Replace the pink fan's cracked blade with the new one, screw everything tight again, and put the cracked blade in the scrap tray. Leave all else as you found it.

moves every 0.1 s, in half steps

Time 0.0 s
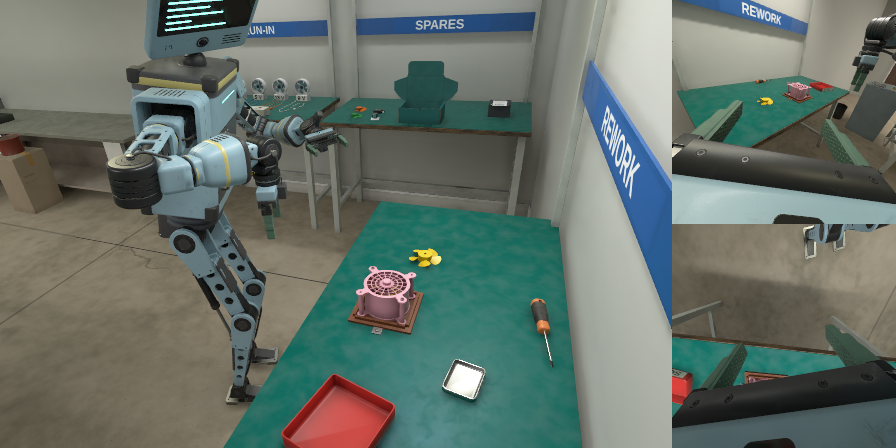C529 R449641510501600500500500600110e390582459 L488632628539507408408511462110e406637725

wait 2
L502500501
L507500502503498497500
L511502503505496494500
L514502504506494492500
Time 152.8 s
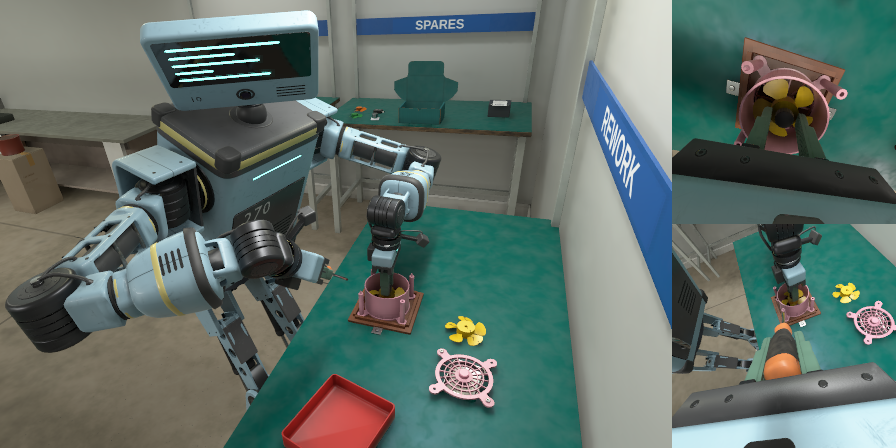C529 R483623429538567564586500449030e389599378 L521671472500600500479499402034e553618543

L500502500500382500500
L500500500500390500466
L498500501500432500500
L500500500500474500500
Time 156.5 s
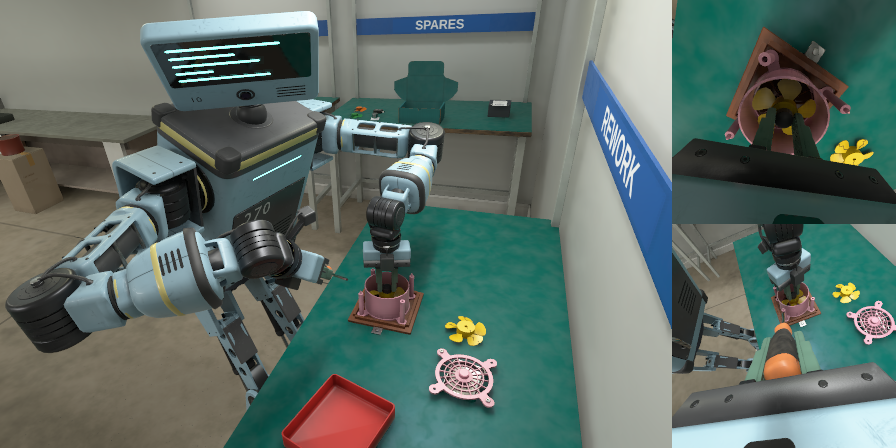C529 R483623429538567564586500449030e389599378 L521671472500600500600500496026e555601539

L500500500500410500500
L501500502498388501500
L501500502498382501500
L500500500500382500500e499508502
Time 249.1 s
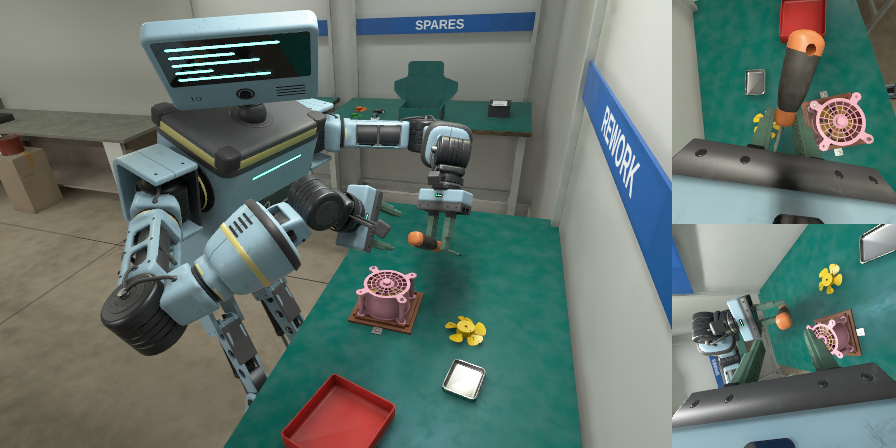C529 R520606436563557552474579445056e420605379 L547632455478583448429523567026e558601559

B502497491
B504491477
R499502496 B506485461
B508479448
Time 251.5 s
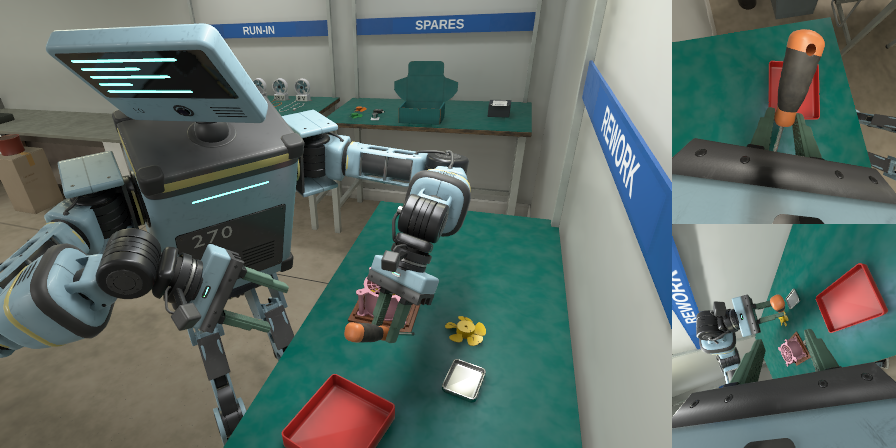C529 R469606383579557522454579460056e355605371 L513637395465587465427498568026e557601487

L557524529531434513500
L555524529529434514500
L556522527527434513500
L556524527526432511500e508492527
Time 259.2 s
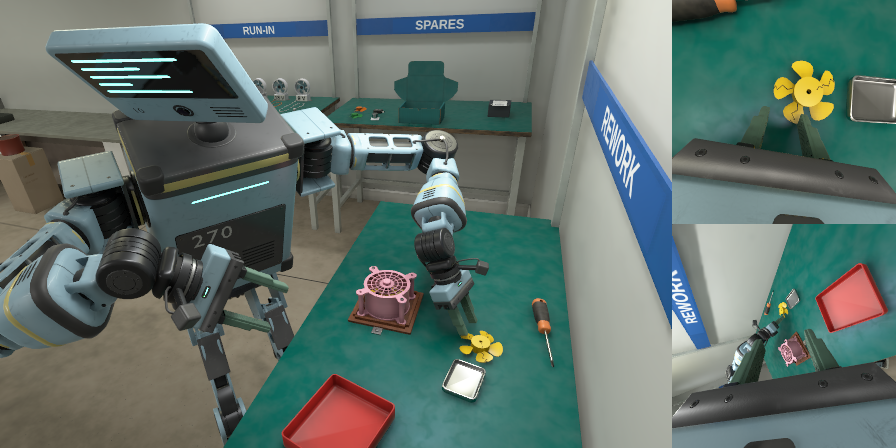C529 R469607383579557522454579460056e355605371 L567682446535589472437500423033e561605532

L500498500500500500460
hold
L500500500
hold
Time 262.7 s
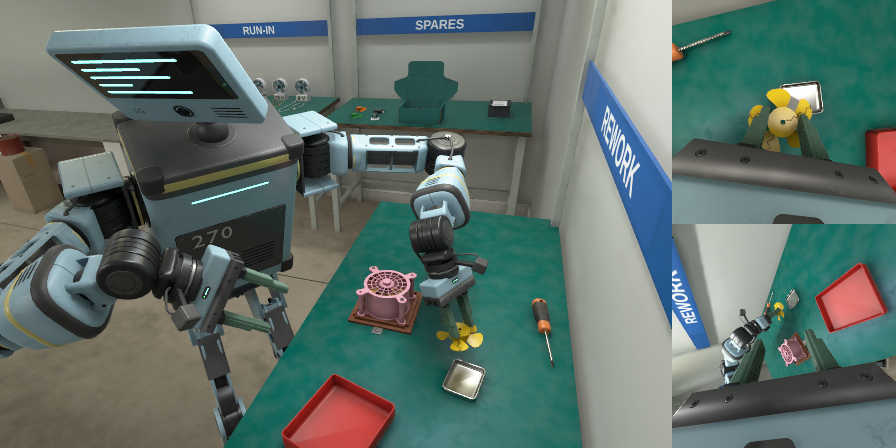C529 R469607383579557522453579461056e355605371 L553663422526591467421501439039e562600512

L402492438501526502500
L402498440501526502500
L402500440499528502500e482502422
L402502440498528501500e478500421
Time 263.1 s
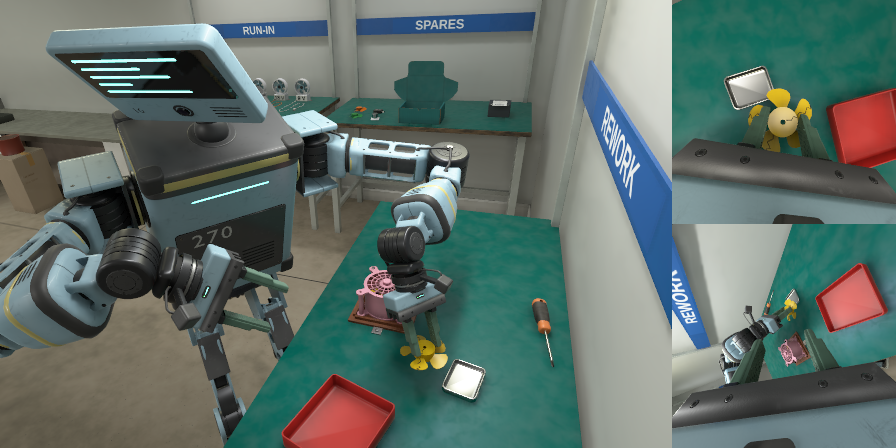C529 R469607383579557522454579460056e355605371 L532662409518591463410500456039e560601496

L402502440498526501500e473504418
L402504440498526501500e466510416
L402506440498528499500e463510421
L402508440496528499500e458510423
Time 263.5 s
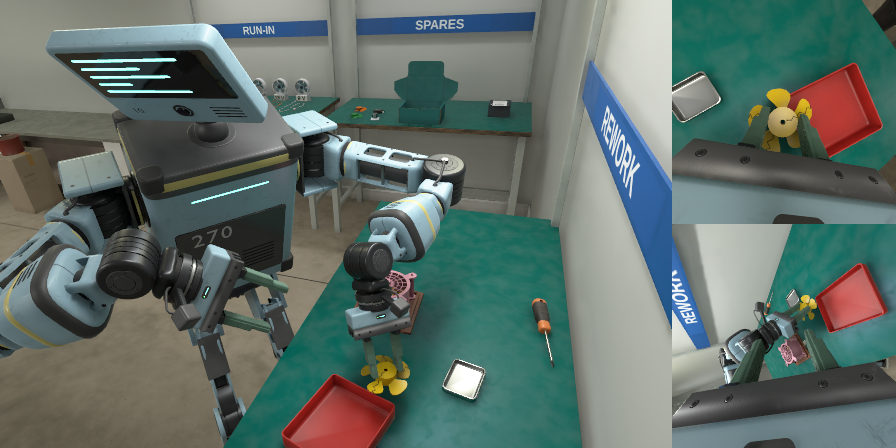C529 R469606383579557522454579460056e355605372 L511663396511590459403500475039e553602478

L405514441496526499500e454514426
L410524446496522499500e452520431
L423534452498516499500e453524441
L454524472498510501500
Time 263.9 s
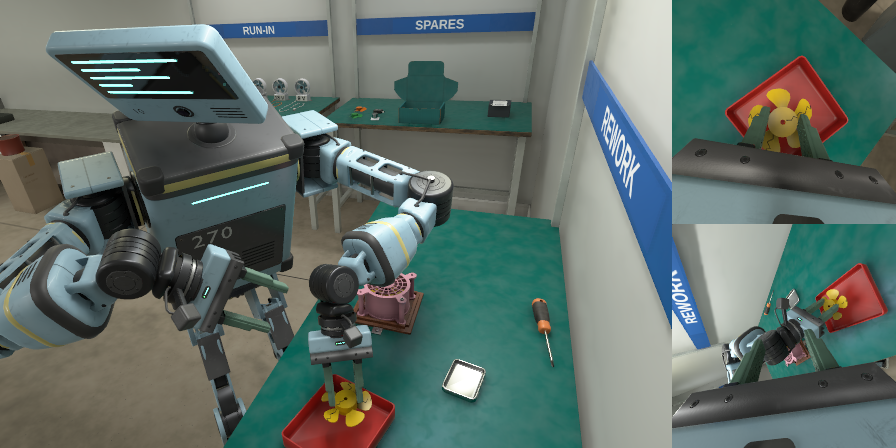C529 R469607383579557522454579460056e355605371 L492668384504589455400500491039e542606463

L484508490
hold
L502500501
hold
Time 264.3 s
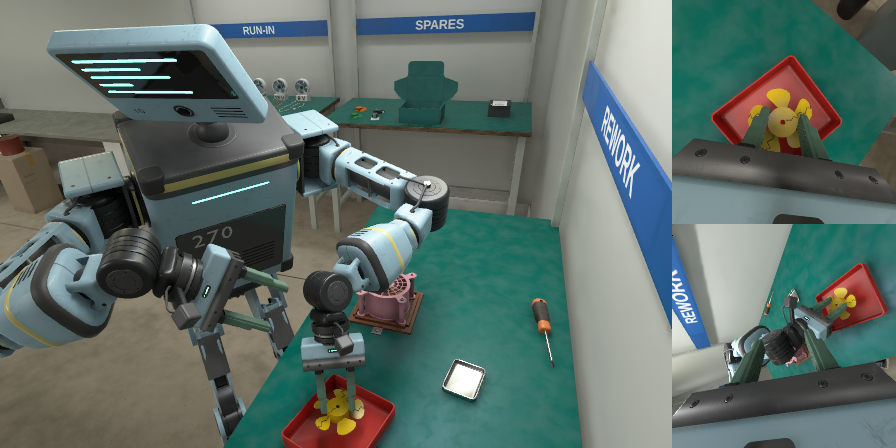C529 R469606383579557522454579460056e355605371 L490669383503589455400500493039e541607462

hold
L500532500
L500562500
L501562502
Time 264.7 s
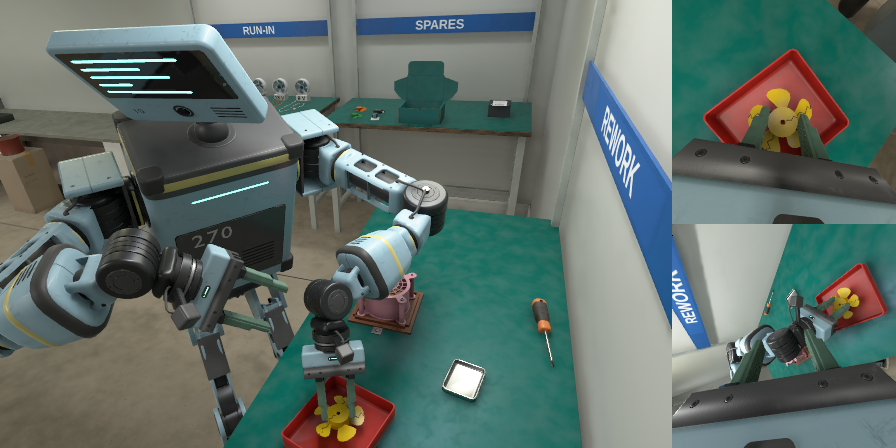C529 R469607383579557522454579461056e355605371 L490676383503589455400500492039e540611462

L500538500500500500518
L500518500
hold
hold
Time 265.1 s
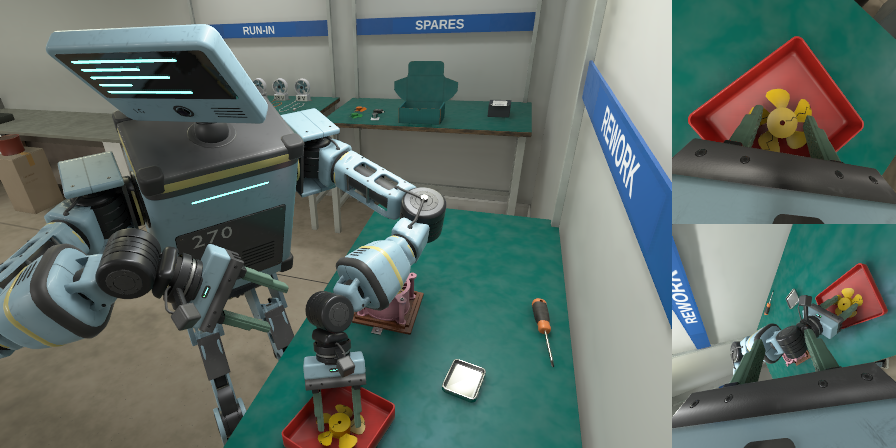C529 R469606383579557522454579460056e355605371 L490681383503589455400500492057e539614462

L500492500
L500460500
L499424504e511454501
L500402513e516440504
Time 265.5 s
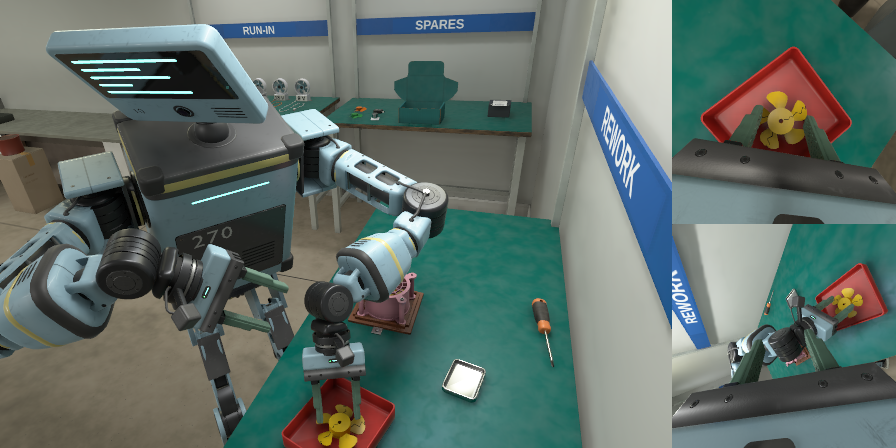C529 R469606383579557522454579461056e355605371 L490673383503589455400500493057e541609463

L500394519e517438509
L497394526e516442512
L499396523e512442511
L498438515
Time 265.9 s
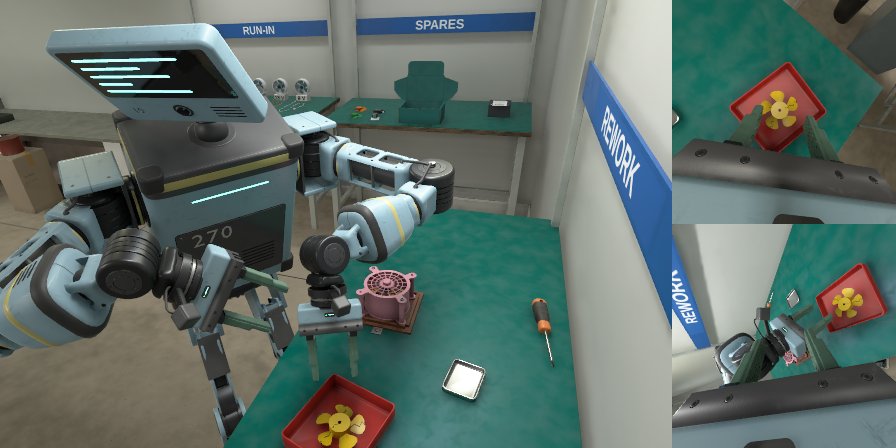C529 R469607383579557522454579461056e355605372 L489650388503589455400500493057e544596465

L499478504
hold
hold
hold
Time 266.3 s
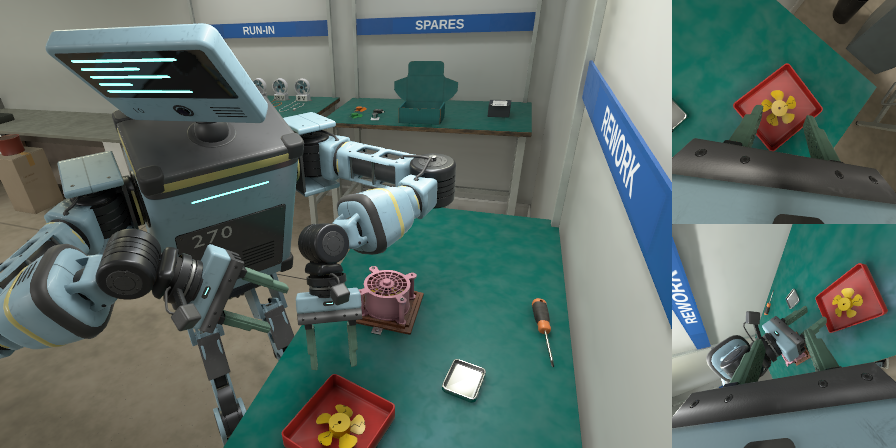C529 R469607383579557522454579461056e355605371 L489648389503589455400499493057e545595465

hold
hold
hold
hold
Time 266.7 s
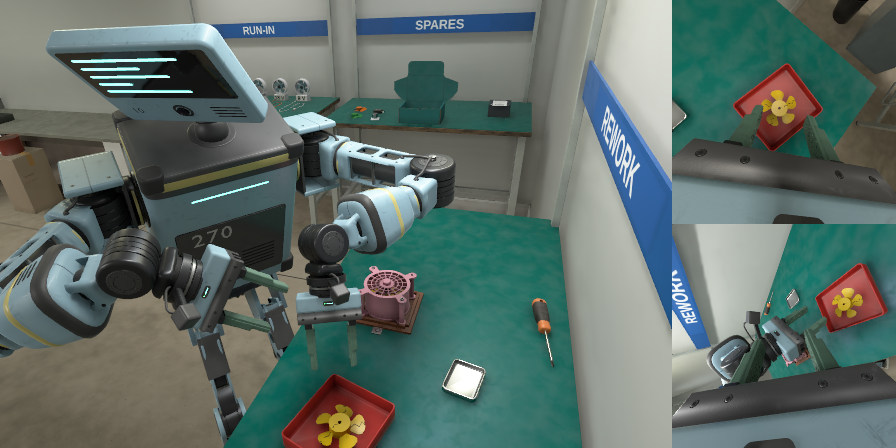C529 R469607383579557522454579460056e355605371 L489648389503589455400500493057e545595465

hold
hold
hold
hold
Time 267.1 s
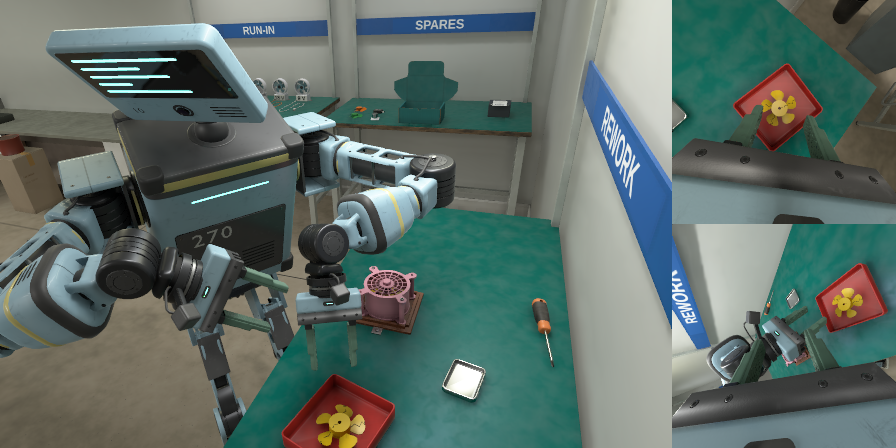C529 R469607383579557522454579460056e355605371 L489648389503589455400500493057e545595465

done
